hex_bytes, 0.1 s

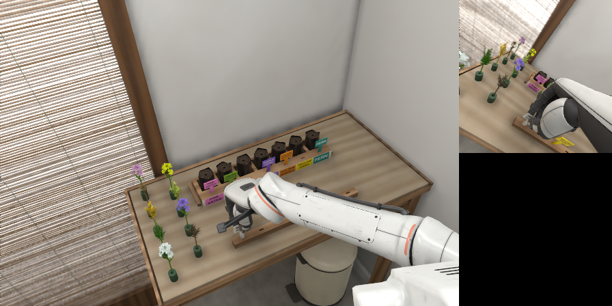R -30 822 587, -1 100 2, -39 -3 92, 0, tips 21 57 176, 34 75 178, 8 76 178, -14 58 81, -31 59 74. Base. Camera 918, -5 68 73, 100 8 0

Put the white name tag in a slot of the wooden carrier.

7FF805784800800800FFF8008008008008008008008008008058157EF7FA80D7EB800800800
